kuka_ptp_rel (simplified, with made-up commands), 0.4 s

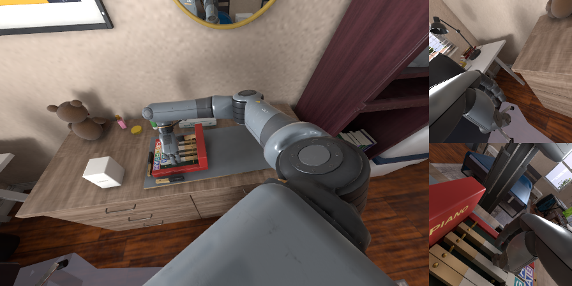R joints 62 42 -69 79 111 -93 -109, 506 -150 71, -3 2 -100, -90 44 3, 14, tips 17 32 123, 25 63 125, 6 64 125, -14 42 56. L joints -36 71 17 127 40 -58 56, 438 454 176, 2 -1 -100, -90 -43 -1, 23, tips 17 -27 124, 25 -67 125, 6 -67 125, -14 -68 121. Torso joints 699. Base. Head -38 52. Camera 109 -81 648, 49 -36 -79, -61 -79 -2

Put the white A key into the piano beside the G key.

R: PTP_REL {A1 0.36, A2 1.47, A3 0.80, A4 2.11, A5 0.72, A6 -0.50, A7 1.39}
R: GRIP(17.1)
R: SET_thumb({thumb_x -1.0, thumb_y -0.4, thumb_z -0.4})
L: PTP_REL {A1 -0.10, A2 -0.06, A3 0.09, A4 0.06, A5 -0.02, A6 0.01, A7 -0.03}
L: GRIP(23.5)
